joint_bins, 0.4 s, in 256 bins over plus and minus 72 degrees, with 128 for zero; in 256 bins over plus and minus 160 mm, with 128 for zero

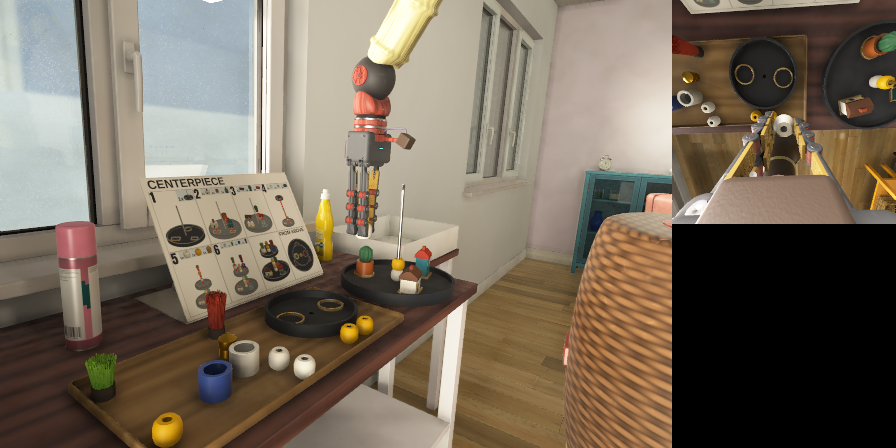R joints 10 19 33 92 1 36 -8, 579 -97 209, 1 1 -100, -6 -100 -1, 31. Torso joints 328. Base. Camera 198 611 361, 53 -83 -19, -84 -54 4

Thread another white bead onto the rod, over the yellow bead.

141 131 121 119 127 141 104 55 128 128 128 128
